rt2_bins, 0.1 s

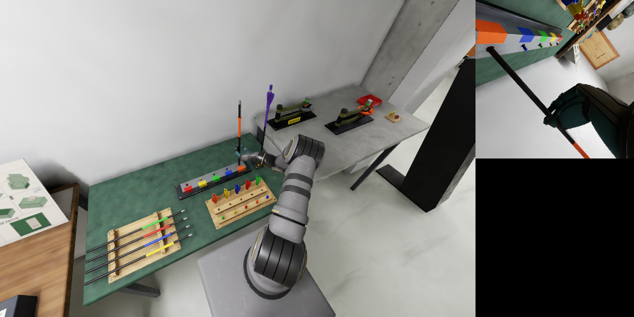R 568 -152 182, 100 1 3, -1 100 -4, 5, tips 13 31 105, 17 49 105, 3 48 104. Base. Camera 10 125 825, 59 -28 -76, -43 -90 0

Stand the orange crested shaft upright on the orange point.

0 126 128 127 129 126 128 255 128 128 128 128 128 128 128 128 128 128 128 128
